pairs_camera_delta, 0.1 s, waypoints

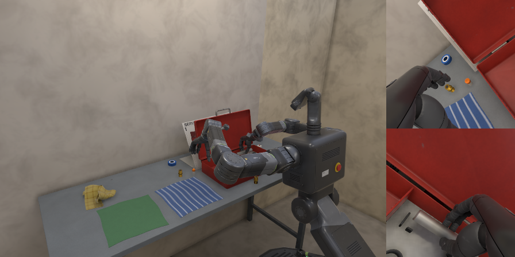R 327 142 1670, -5 90 43, -57 -38 73, 15, tips 16 31 125, 24 61 126, 7 61 125, -10 43 56, -22 42 51. L 51 144 1401, 1 94 34, 54 28 -80, 96, tips 15 12 123, 21 -106 124, 4 -106 125, -13 -107 122, -28 -104 102. Base. Camera 782, -1 -94 -34

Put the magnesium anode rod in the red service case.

R: position x=-7 y=+11 z=+3 rotation rx=+0.0 ry=-0.1 rz=+0.2 grip=-14 thumb thumb_x=+2 thumb_y=+23 thumb_z=-8 index index_x=-2 index_y=-11 index_z=-4 middle middle_x=-2 middle_y=-10 middle_z=-4 ring ring_x=+0 ring_y=+0 ring_z=+0 little little_x=+1 little_y=-2 little_z=+1 | L: position x=+1 y=+0 z=+0 rotation rx=+0.1 ry=+0.0 rz=-0.1 | base forward=+0 left=+0 turn_left=+0.0
